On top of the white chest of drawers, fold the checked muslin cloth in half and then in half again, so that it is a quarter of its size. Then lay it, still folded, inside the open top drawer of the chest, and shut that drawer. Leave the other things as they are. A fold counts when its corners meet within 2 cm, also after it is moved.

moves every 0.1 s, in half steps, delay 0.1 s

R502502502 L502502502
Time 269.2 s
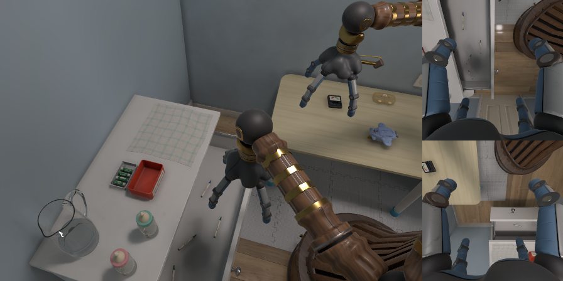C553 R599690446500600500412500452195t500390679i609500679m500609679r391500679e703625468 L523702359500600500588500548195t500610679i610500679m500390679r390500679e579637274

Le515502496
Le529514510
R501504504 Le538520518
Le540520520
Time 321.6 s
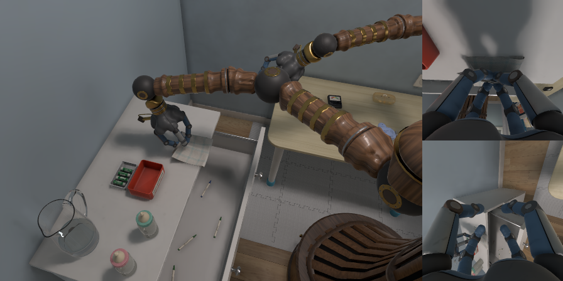C553 R553721493437576518532546418060t500460679i540500679m500540679r460500679e701661500 L467742431538592490453529583002t500511679i513502678m499490677r486498679e543661423

L491528509500498486500r513502493
Lm501510494
hold
Li489498494
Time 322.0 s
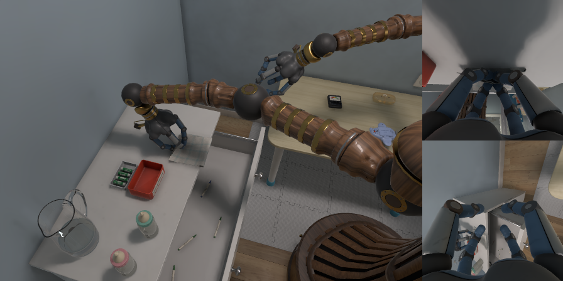C553 R553721493437576518532546418060t500460679i540500679m500540679r460500679e701661500 L464747432548587489456535582002t500511679i513502678m499490677r486498679e530664412

hold
hold
hold
L500506500
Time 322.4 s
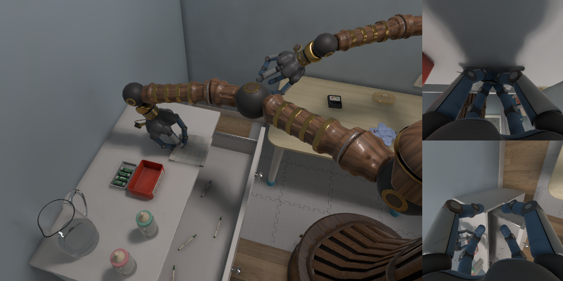C553 R553721493437576518532546417060t500460679i540500679m500540679r460500679e702661500 L465747432547587489455534583002t500511679i513502678m499490677r486498679e531664413

hold
hold
hold
L508500499500494500500
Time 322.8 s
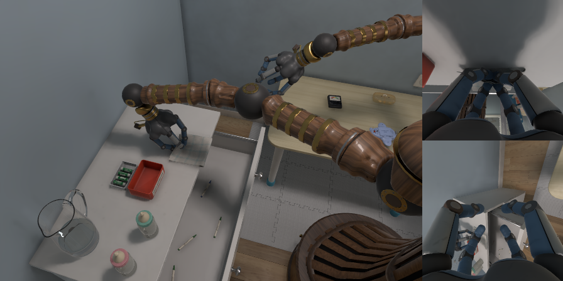C553 R553721493437576518532546417060t500460679i540500679m500540679r460500679e701661500 L465747432547587490455534583002t500511679i513502678m499490677r486498679e531664412

L510502498500490500500
L508502499
L504502503498498500500
L502504502
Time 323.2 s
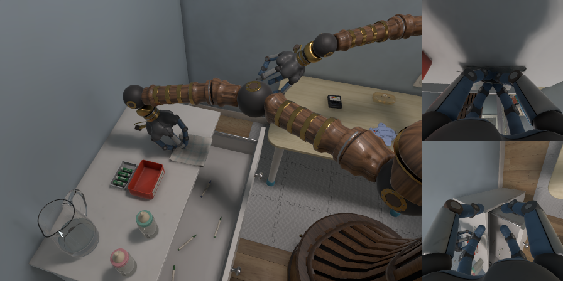C553 R553721493437576518532546417060t500460679i540500679m500540679r460500679e701661500 L466747432548587492452534581002t500511679i513502678m499490677r486498679e533664414

hold
hold
L500496502t500492495i490498494
L497492504t500502498i500498497m501499498r502502496
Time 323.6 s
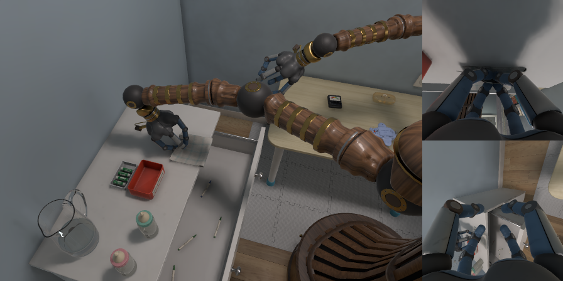C553 R553721493437576518532546417060t500460679i540500679m500540679r460500679e701661500 L466747432548587492451535580002t500511679i513502678m499490677r486498679e533664414

L493490505t500517501i519498501m501479501r482502500
L489488504500500502500t500533501i525498501m501467502r465502502
L483480506501500506500t500532501i532498502m500469502r469501501e482482487
L483474508502500512500i521499501m500478501r480500500
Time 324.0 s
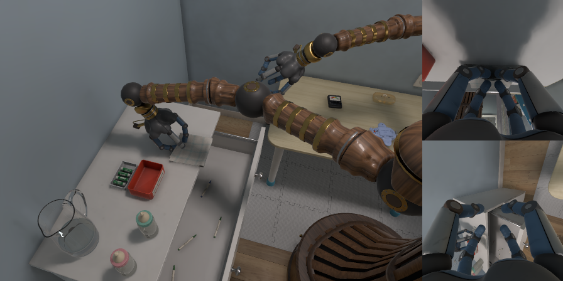C553 R553721493437576518532546417060t500460679i540500679m500540679r460500679e701661500 L465745432548587492451534580019t500520678i521501677m500481677r480500677e531663413

L489464508503502521500
L497460506504504527500r497500500
L514468500506508527500
L527480494504510525500
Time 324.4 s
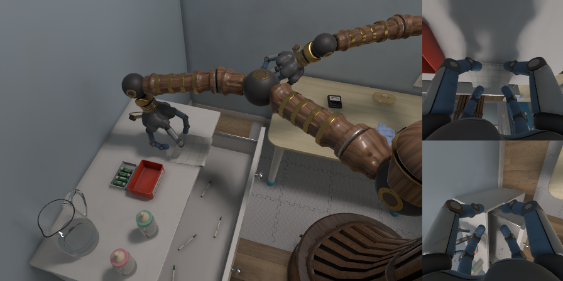C553 R553721493437576518532546417060t500460679i540500679m500540679r460500679e702661500 L461737433535594494448524582074t500547679i546500679m500454679r454500678e540657421

L540488492504510527500
L544492488506508529500e600500549
L550496487506508531500
L559504486505506533500
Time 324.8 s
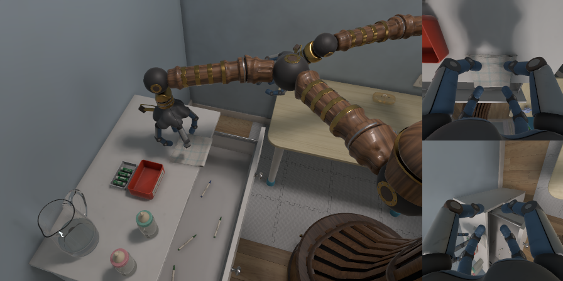C553 R553721493437576518532546417060t500460679i540500679m500540679r460500679e701661500 L468733431514599498450509586074t500547679i547500679m500453679r453500679e563655435

L565510485507502537500
L569514484508500540500e638514522
L573516483510500542500e642502513
L574518481510500544500e648522500
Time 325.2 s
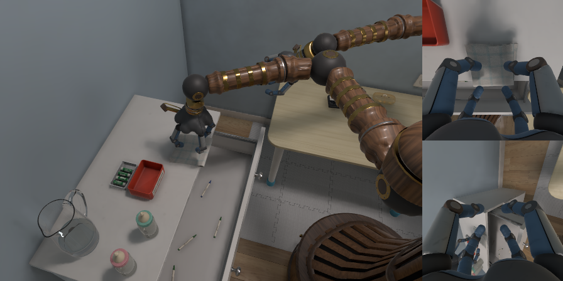C553 R553721493437576518532546417060t500460679i540500679m500540679r460500679e701661500 L480734428486599505452489587074t500547679i547500679m500453679r453500679e594659442

L574520481509500546500e650542484
L561530485511500546500e642564468
L544540490511498546500e625594450
L529552494511498546500e611618432
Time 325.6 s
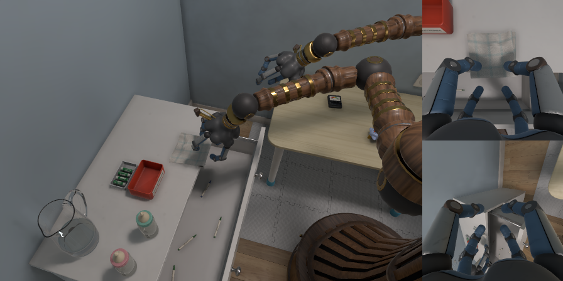C553 R553721493437576518532546417060t500460679i540500679m500540679r460500679e701661500 L495738424453587514461465585075t500547679i547500679m500453679r453500679e630667439

L518558499511500546500e598636411
L508556499511500538500
L504548501507500523500
L493538505502500510500
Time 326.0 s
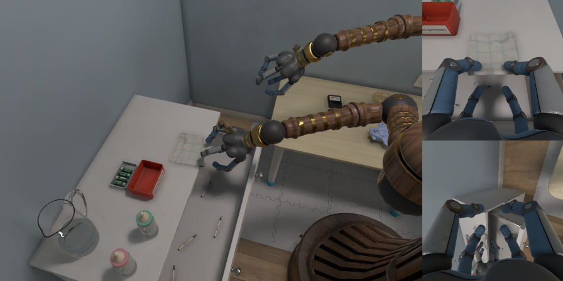C553 R553721493437576518532546417060t500460679i540500679m500540679r460500679e701661500 L498747422429568520473448581075t500547679i547500679m500453679r453500679e653692421

L478524511
L468512513500502500500
L461504515
L470502512
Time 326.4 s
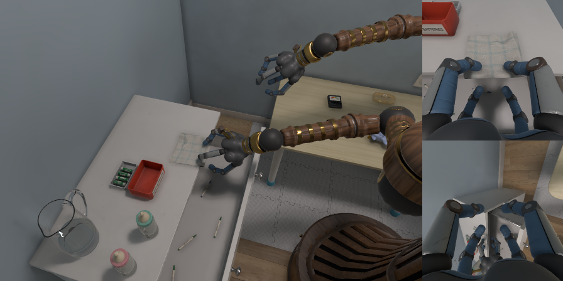C553 R553721493437576518532546417060t500460679i540500679m500540679r460500679e701661500 L493753423424561521477444580075t500547679i547500679m500453679r453500679e651699419

hold
hold
hold
L499502504
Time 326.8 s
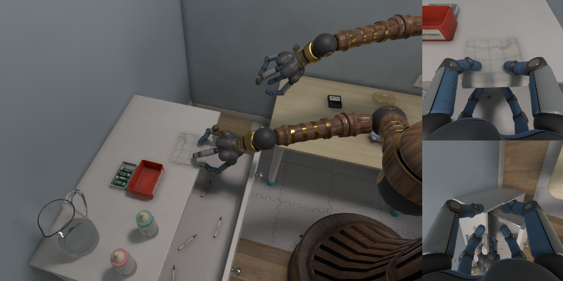C553 R553721493437576518532546417060t500460679i540500679m500540679r460500679e701661500 L489753424424562522478444580075t500547679i547500679m500453679r453500679e647700420

hold
Lt500497500i497500500m500503500r503500500
L504500503t500495500i495500500m500504500r504500500
Lm500504500r504500500
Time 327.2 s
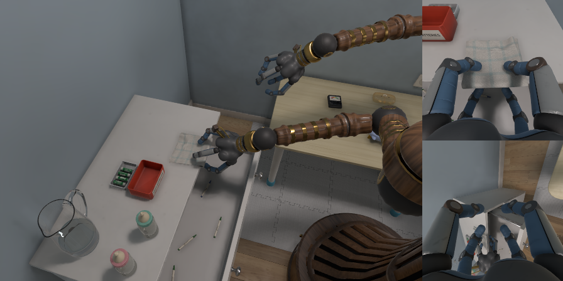C553 R553721493437576518532546417060t500460679i540500679m500540679r460500679e701661500 L489753425424562522478444580074t500547679i546500679m500453679r454500679e647700420

L504500503t500495500i495500500m500504500r504500500
L504498501t500495500i495500500m500504500r504500500
L504498501t500495500m500504500r504500500
L504500503t500495500i495500500m500504500r504500500
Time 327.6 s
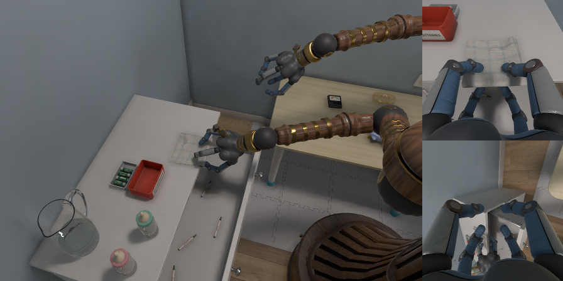C553 R553721493437576518532546417060t500460679i540500679m500540679r460500679e701661500 L490752425424562522478444580064t500541679i541500679m500458679r458500679e647699420

L504500503t500495500i495500500m500504500r504500500
L504500501t500495500i495500500m500504500r504500500
L504500501t500495500i495500500m500504500r504500500
Lt500495500i495500500m500505500r504500500
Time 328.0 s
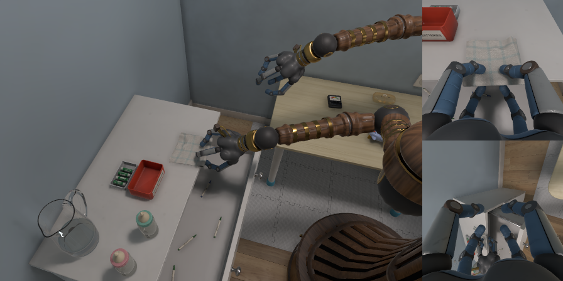C553 R553721493437576518532546417060t500460679i540500679m500540679r460500679e701661500 L491751424424562522478444580051t500534679i535500679m500463679r463500679e648699420

L504502501t500495500i495500500m500505500r504500500
L504502501t500495500i495500500m500505500r504500500
L504500503t500495500i495500500m500505500r505500500
L504500503t500495500i495500500m500505500r505500500
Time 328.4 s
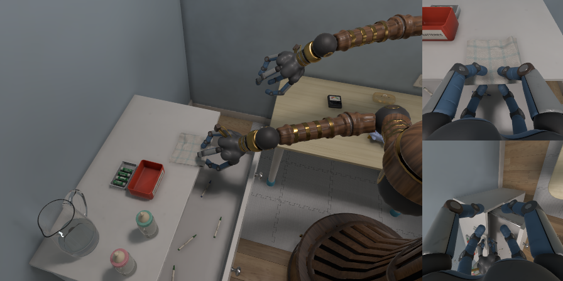C553 R553721493437576518532546417060t500460679i540500679m500540679r460500679e701661500 L491751424424562522478444580040t500528679i529500679m500468679r467500679e649699420

L504500503t500495500i495500500m500505500r505500500
L504500501t500495500i495500500m500505500r505500500
L504500501t500495500i495500500m500505500r505500500
L504498503t500495500i495500500m500505500r505500500
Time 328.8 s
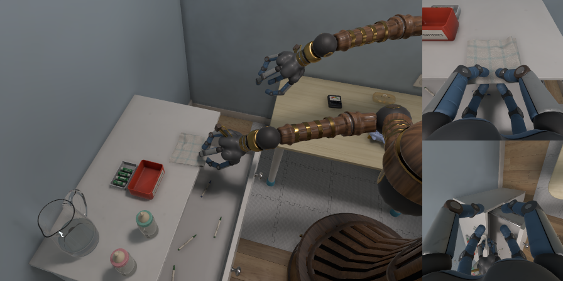C553 R553721493437576518532546417060t500460679i540500679m500540679r460500679e701661500 L492750424424562522478444580028t500522679i524500679m500474679r473500679e649698420

L504498503t500495500i494500500m500505500r505500500
L504498503t500495500i494500500m500505500r505500500
L504498503t500495500i494500500m500506500r505500500
L504498503i494500500m500506500r505500500
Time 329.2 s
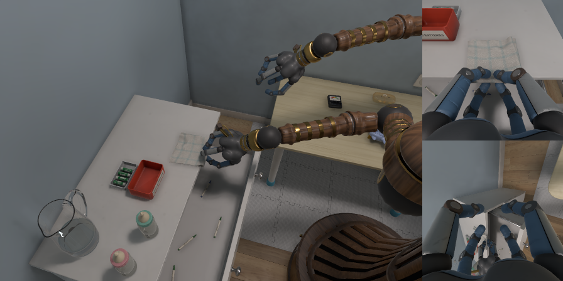C553 R553721493437576518532546417060t500460679i540500679m500540679r460500679e701661500 L493750424424562522478444580017t500516679i518500679m500479679r479500679e650698420

L504500501m500506500r506500500
L504498501i497500499m500506499r506500499
L504496501i497500499m501503499r504500499
L502492502498500498500t500490495i484499492m501514492r514501492
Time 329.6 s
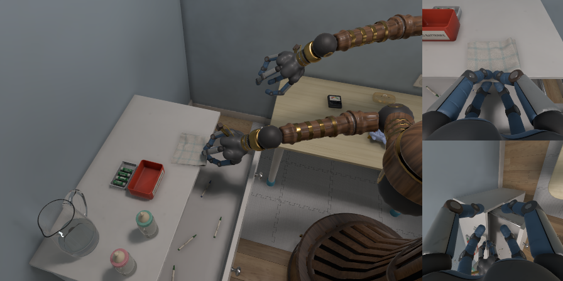C553 R553721493437576518532546417060t500460679i540500679m500540679r460500679e701661500 L493749423424562522478444580010t500513679i514501680m499484680r483499680e651697420

L495482505496500487500t500484491i476499485m501523486r522501486e467472532
L489470508493500477500m501521487e437446555
L480456511489500464500t500488493i482499489m503516490r517502490e405432569
L472442512487500454500t500491495i485499492m503512493r513503493e373412576
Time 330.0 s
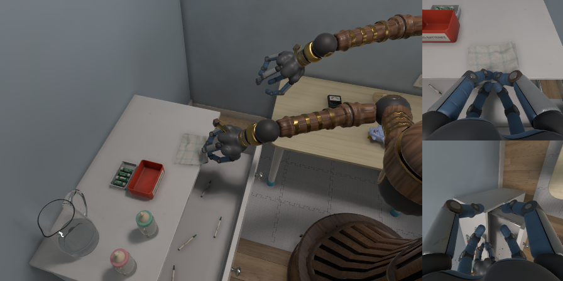C553 R553721493437576518532546418060t500460679i540500679m500540679r460500679e701661500 L493744424430569520473449581003t500510678i511501679m497488678r485497678e645689426

L466432511486498447500t500492496i487499493m503510494r512503494e348398571
L462430511484500445500t500493497i488499494m503509495r510503495
L462428513482504445500t500494496i489499494m503508495r509503495
L467426515482508447500t500494497i490499495m503507497r508503496
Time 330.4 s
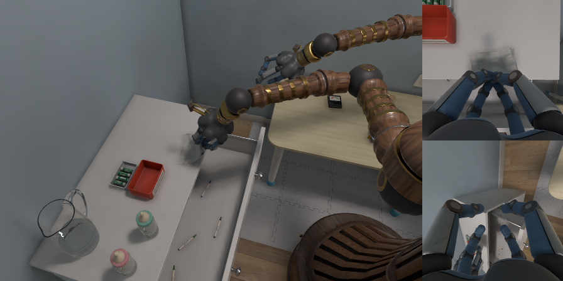C553 R553721493437576518532546417060t500460679i540500679m500540679r460500679e701661500 L487731426461591511458471586003t500511679i512501679m497488678r485497679e618668440

L487436520482522455500t500496498i492499496m503505498r507503497
L511454524487540466500r506503497
L532472527491552480500t500496498i493498496m503504497r506502497e472468500
L546486529495556491500t500497498i494498497m503503498r505502498e510482501
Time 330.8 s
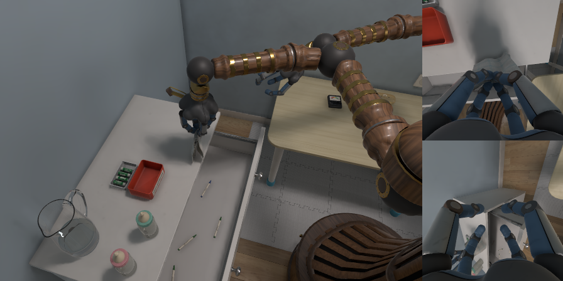C553 R553721493437576518532546418060t500460679i540500679m500540679r460500679e701661500 L485718429494600502468496595004t500511679i512502680m497488679r484498679e594651443

L552496530497558495500i495499497r504502498e526498502
L550502528498558498500t500497499i495499498m503502499e526498502
L551514526498558498500m502503499
L551514526498558498500t500496498i493499497m502504498
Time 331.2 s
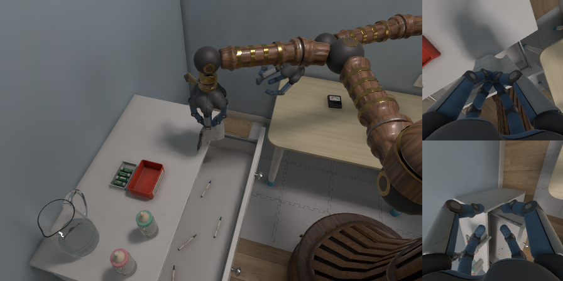C553 R553721493437576518532546417060t500460679i540500679m500540679r460500679e701661500 L496716435499600501512499599005t500512679i513501680m498487679r484498679e602649443

L551520526498558498500t500497498i494499497m502503499
L553528526498558498500e539516498
L553532526500558500500r503502499e541516496
L552534528500558500500i495500498m502502499e537514495
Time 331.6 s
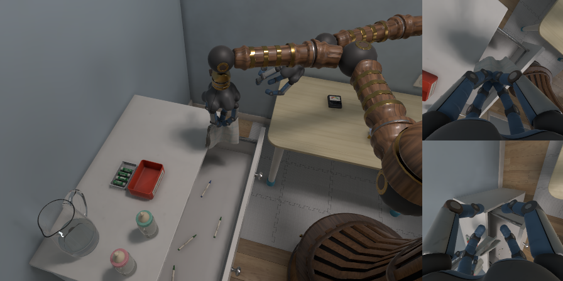C553 R553721493437576518532546417060t500460679i540500679m500540679r460500679e701661500 L507720440500600500554500584006t500512679i513500680m498487679r484498679e612653443

L551536526500556498500t500498499
L549534523500554498500
L532522517500536500500i496499498
Lr503501499
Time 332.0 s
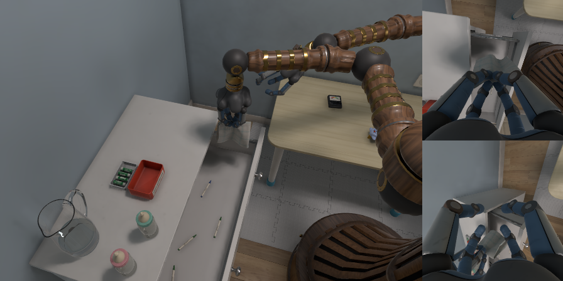C553 R553721493437576518532546417060t500460679i540500679m500540679r460500679e701661500 L517726444500600500582500558006t500512680i513501681m498487679r484499680e623657442

L502504502
hold
hold
hold
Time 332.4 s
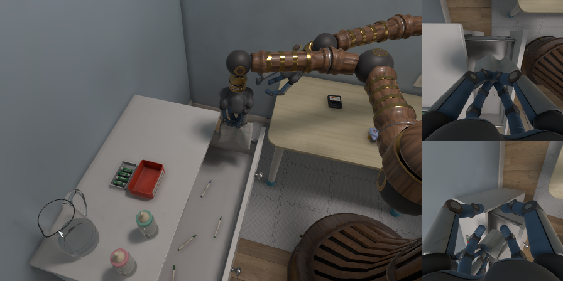C553 R553721493437576518532546418060t500460679i540500679m500540679r460500679e701661500 L520728446500600500587500549006t500512680i513501681m498487679r484499680e625658441

L499502504
L499500504
hold
hold
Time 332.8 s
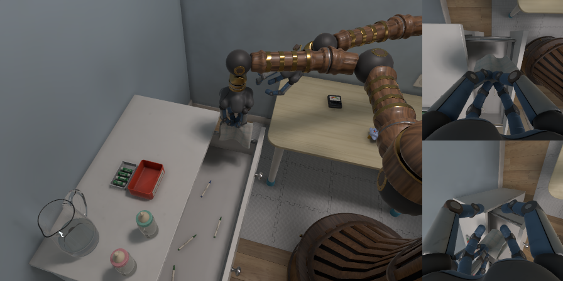C553 R553721493437576518532546417060t500460679i540500679m500540679r460500679e701661500 L520727446500600500587500549006t500512680i513501681m498487679r484499680e625658441

hold
hold
hold
hold
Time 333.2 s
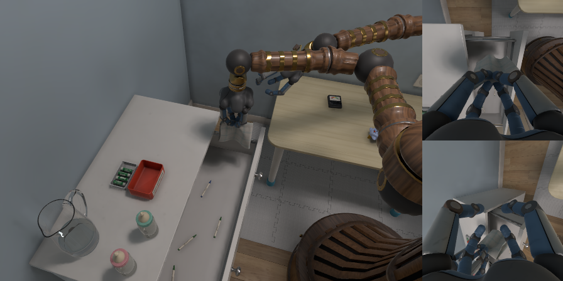C553 R553721493437576518532546417060t500460679i540500679m500540679r460500679e701661500 L520727446500600500587500549006t500512680i513501681m498487679r484499680e625658441

hold
hold
hold
hold
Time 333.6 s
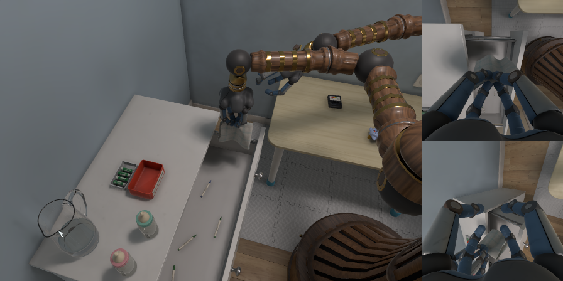C553 R553721493437576518532546417060t500460679i540500679m500540679r460500679e701661500 L520727446500600500587500549006t500512680i513501681m498487679r484499680e625658441

hold
hold
hold
hold
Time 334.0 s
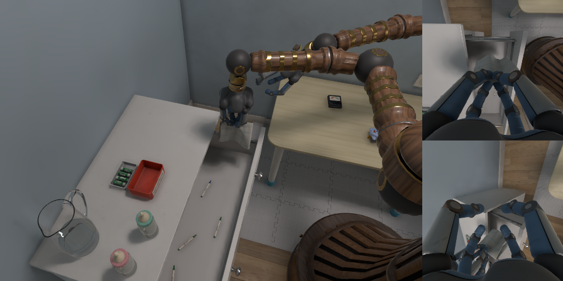C553 R553721493437576518532546417060t500460679i540500679m500540679r460500679e701661500 L520727446500600500587500549006t500512680i513501681m498487679r484499680e625658441

L501526504
L501552506
L501578506e490534497
L501594508e489542494
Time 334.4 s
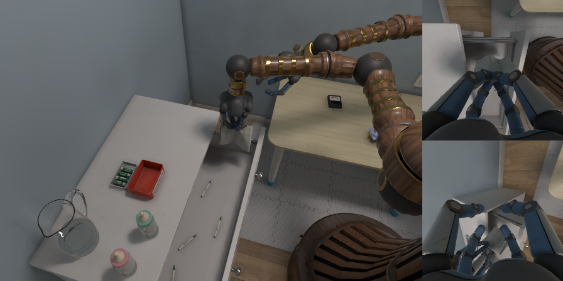C553 R553721493437576518532546417060t500460679i540500679m500540679r460500679e701661500 L520735446500600500587500549006t500512680i513501681m498487679r484499680e624661441

L504598515504500501500e489546492
L507590519506500499500e487538494
L509582524510500498500e484530496
L506578525512500498500e482530495
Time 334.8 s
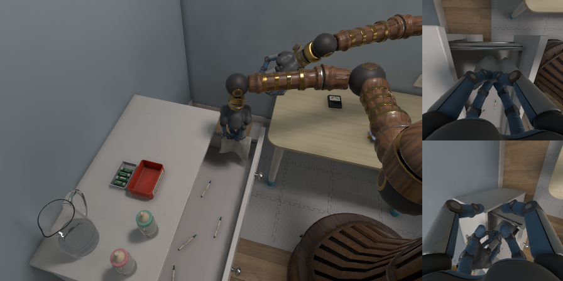C553 R553721493437576518532546417060t500460679i540500679m500540679r460500679e701661500 L521755449501600503587497549006t500512680i513501681m498487679r484499680e624670439

L502576512517500496500e479530495
L499572492521500495500e472528496
L493560469525500494500e460522498
L485550451527500494500
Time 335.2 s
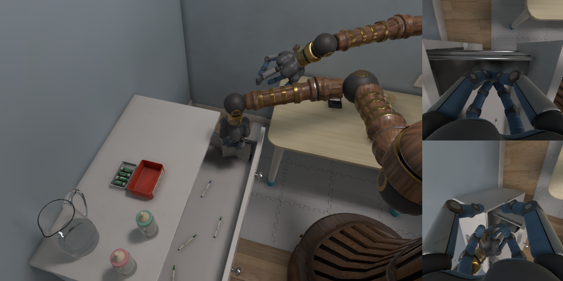C553 R553721493437576518532546417060t500460679i540500679m500540679r460500679e701661500 L521771450505599516587488548006t500512680i513501681m498487679r484499680e620677438

L482546443527500492500m502501499
L484546443527500492500
L485544449527500492500
L487542454525500494500
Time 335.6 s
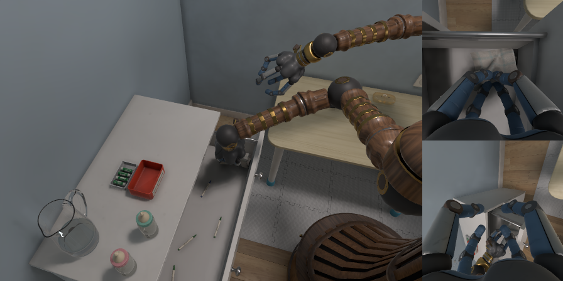C553 R553721493437576518532546417060t500460679i540500679m500540679r460500679e701661500 L517781439510593537586473544006t500512680i513500681m498486679r484499680e609682437

L488538458521500493500
L490536460521500493500
L489536462521500493500e422532478
L489538462521500495500e423534474
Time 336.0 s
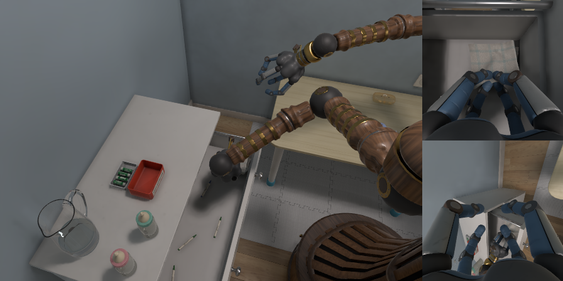C553 R553721493437576518532546417060t500460679i540500679m500540679r460500679e701661500 L515788429515584552584462538006t500512680i513500681m498486679r484498680e596689434

L489538462521500495500
L491534464519500495500
L495522477511500496500
L499508494504500499500
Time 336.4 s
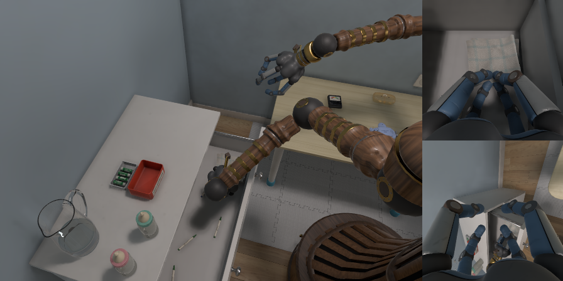C553 R553721493437576518532546417060t500460679i540500679m500540679r460500679e701661500 L513795422518575564582453532007t500512680i513500681m498486679r484498680e582697428

L502502502
hold
L499500504498500500500
L501490508494500501500
